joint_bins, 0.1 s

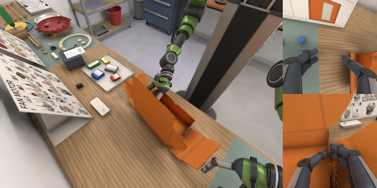R joints -17 -22 98 66 -20 36, 488 -110 845, 88 -10 -47, -11 -99 2, 0, tips 0 -8 144, 12 7 145, -12 6 146. L joints 28 7 85 64 -99 56, 557 286 879, 47 -31 -82, -10 -95 31, 59, tips 0 39 146, 12 -38 147, -12 -37 146. Torso joints 692. Base. Camera 751 143 1391, -41 -43 -80, -74 68 1

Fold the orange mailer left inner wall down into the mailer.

128 128 128 128 128 128 1 128 128 128 128 128 128 128 128 128 127 124 125 132 133 123 120 128 128 128 128 128 128 128 128 128 128 128 128 128
